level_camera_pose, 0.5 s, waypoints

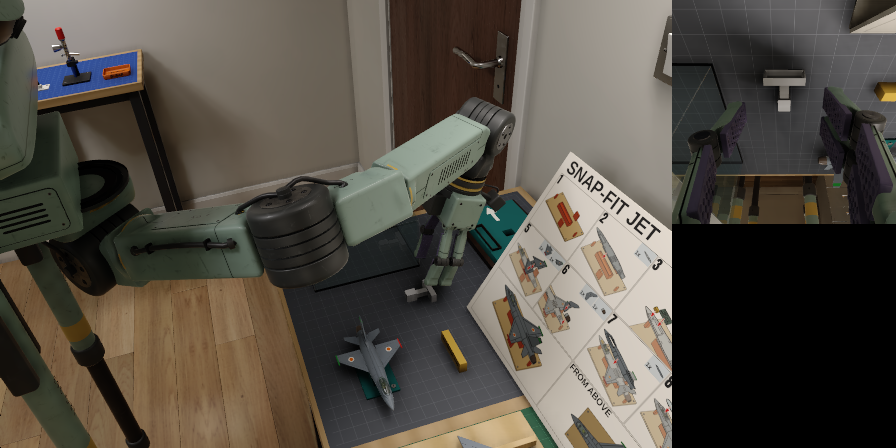R 98 645 741, -32 94 -10, 26 -1 -96, 63. Base. Camera 715, -6 60 80, 100 9 0
R524661435468594490526499404063 B500500500

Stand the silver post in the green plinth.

R523672435467594491526500403055
